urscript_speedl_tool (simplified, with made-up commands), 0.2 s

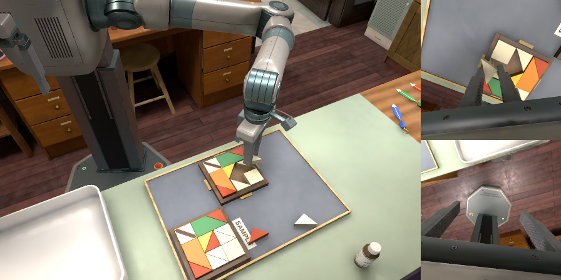R -444 458 545, 0 100 0, -100 0 -4, 128. L 117 704 541, 1 100 1, -52 1 -85, 28. Base. Camera 776, 0 76 65, 100 0 0

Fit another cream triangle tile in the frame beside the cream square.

right: speedl(in_tool([0.000, 0.000, 0.000, 0.00, 0.00, 0.00]), a=5)
right: rq_move(0)
left: speedl(in_tool([-0.021, 0.058, 0.032, 0.00, -0.02, -0.48]), a=5)
left: rq_move(210)
set_base([0.000, 0.000, 0.00])
